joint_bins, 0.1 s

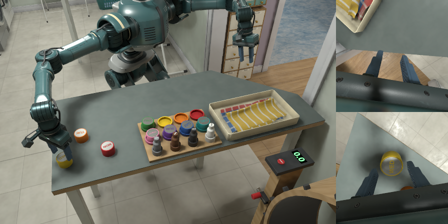R joints 87 96 -88 66 -90 90 -134, 284 -708 57, -2 0 -100, -97 -23 2, 64. L joints 95 36 -82 91 83 -92 -38, 544 159 144, 25 -1 -97, -97 5 -25, 39. Torso joints 292. Base. Camera 1006 -916 822, -50 55 -67, 75 66 -2

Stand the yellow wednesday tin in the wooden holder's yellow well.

126 128 126 128 130 124 128 147 128 128 128 128 128 128 128 90 128 128 128 128
